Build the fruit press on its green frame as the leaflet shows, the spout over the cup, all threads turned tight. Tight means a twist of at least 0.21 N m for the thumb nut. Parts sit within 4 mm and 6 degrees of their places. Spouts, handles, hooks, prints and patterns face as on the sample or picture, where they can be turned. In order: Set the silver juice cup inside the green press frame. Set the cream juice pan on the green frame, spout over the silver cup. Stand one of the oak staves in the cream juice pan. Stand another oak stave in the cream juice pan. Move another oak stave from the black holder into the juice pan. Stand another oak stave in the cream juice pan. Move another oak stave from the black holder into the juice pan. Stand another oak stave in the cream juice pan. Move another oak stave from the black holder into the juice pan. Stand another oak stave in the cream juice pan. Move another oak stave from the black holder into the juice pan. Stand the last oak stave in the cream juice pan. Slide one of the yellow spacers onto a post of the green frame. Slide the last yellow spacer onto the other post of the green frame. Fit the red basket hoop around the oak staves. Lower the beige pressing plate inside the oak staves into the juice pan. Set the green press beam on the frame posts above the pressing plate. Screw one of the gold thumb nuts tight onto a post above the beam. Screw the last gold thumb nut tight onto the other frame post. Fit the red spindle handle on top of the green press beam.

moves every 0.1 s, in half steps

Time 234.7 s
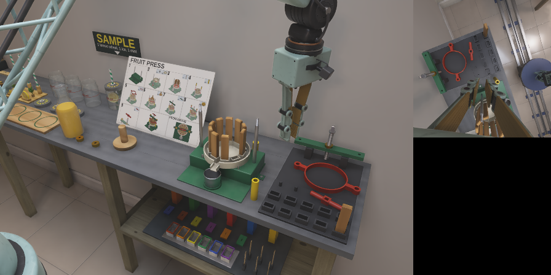C534 R556626442499600501417500445020e471474396

R560528414497472497500
R562528416497474497500
R561528417497474497500
R560528414497472497500
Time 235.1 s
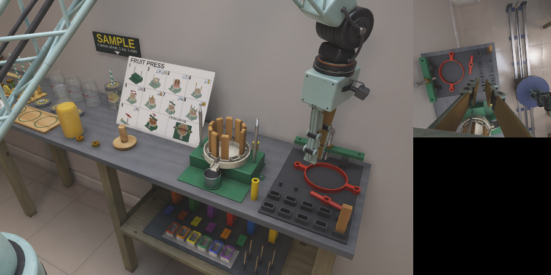C534 R570632424499600501430500429020e480479388

R560530414499472499500
R562528416500474497500
R559526419498474496500
R553526426497476497500
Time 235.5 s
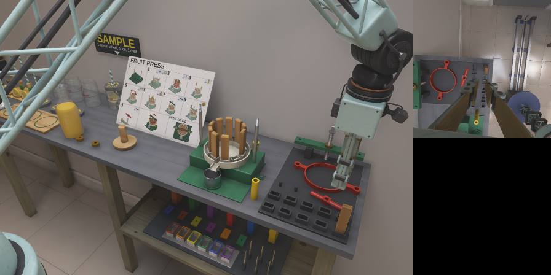C534 R583638406499600501446500416020e490485379

R537528450497484497500
R520532472497492497500
R508518491
R503506500
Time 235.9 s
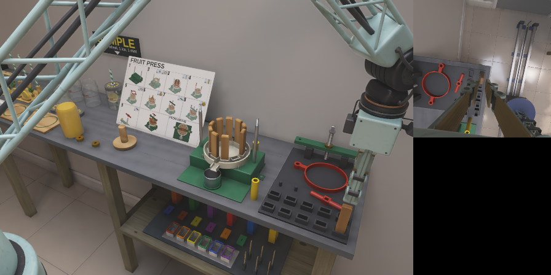C534 R587643400499600500451500413020e495489376

hold
hold
hold
hold
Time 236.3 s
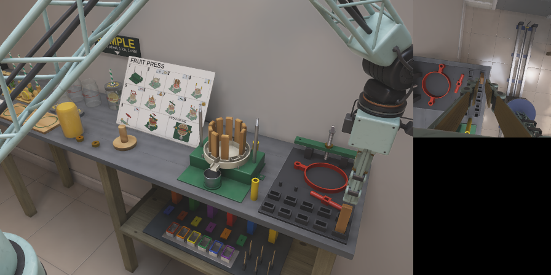C534 R587643400500600500451500413020e495489376

R499516501
R499534501
R500550500
R500552500
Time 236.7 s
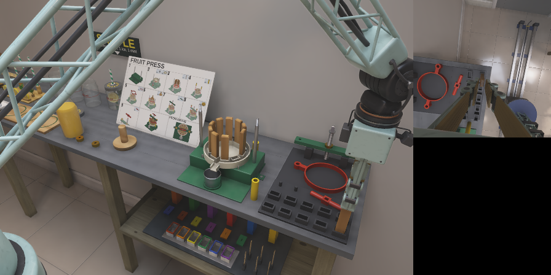C534 R587651400500600499451499413020e498492377

R499542499
R500528500
R500510500
R500502500
